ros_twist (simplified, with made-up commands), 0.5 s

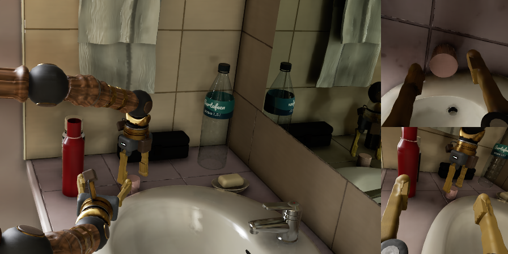R 496 231 133, 18 98 0, 98 -18 -3, 95. L 589 429 50, 0 0 -100, 79 62 0, 65. Camera 403 -939 790, 22 90 -39, 98 -19 10

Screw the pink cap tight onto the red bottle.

right_twist: {linear: {x: 0.000, y: 0.000, z: 0.000}, angular: {x: 0.00, y: 0.00, z: 0.00}}
right_gripper: {position: 0.095}
left_twist: {linear: {x: -0.001, y: -0.001, z: -0.036}, angular: {x: -0.01, y: 0.00, z: -0.01}}
left_gripper: {position: 0.038}
